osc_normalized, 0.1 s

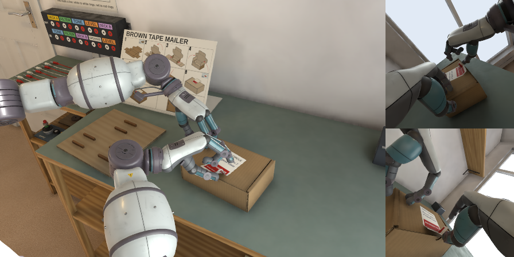R 608 -186 114, 39 -59 -71, 61 -41 68, 24, tips 21 27 153, 22 88 155, 9 54 93. L 701 -63 90, 1 -22 -97, 7 97 -22, 30, tips 21 -32 153, 30 -83 154, 6 -83 154. Base. Camera 56 -500 710, 66 47 -59, 54 -84 -6

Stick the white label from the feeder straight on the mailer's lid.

[0.013, 0.016, 0.000, 0.000, 0.000, 0.000, 0.61, 0.000, 0.000, 0.000, 0.000, 0.000, 0.000, 0.000, 0.000, 0.000, 0.000, 0.000, 0.000, 0.000, 0.000, 0.000, 0.48, 0.000, 0.000, 0.000, 0.000, 0.000, 0.000, 0.000, 0.000, 0.000, 0.000, 0.000, 0.000]
